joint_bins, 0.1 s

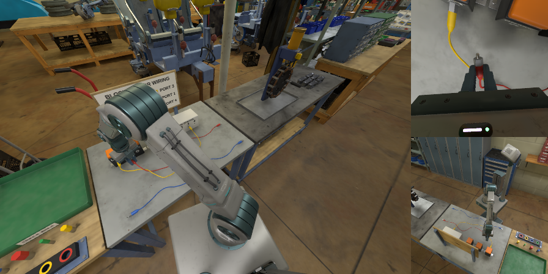R joints -40 38 -2 95 2 47 0, 486 338 87, 0 0 -100, 60 -80 0, 13. Torso joints 559. Base. Camera -3 122 708, 62 -24 -75, -36 -93 0

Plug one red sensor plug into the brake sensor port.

128 129 123 128 132 128 141 0 128 128 128 128
